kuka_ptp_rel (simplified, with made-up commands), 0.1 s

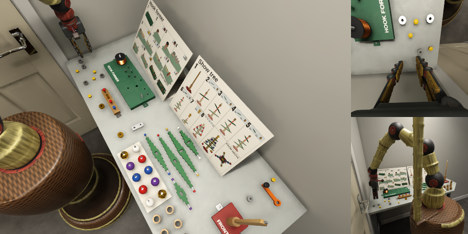R joints -36 19 32 91 4 35 -45, 487 351 91, 1 5 -100, -98 20 0, 40. Torso joints 244. Base. Camera 289 -555 877, 32 33 -89, 73 -68 1

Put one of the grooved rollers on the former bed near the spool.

PTP_REL {A1 -1.35, A2 0.23, A3 0.33, A4 0.13, A5 0.21, A6 -0.86, A7 1.34}
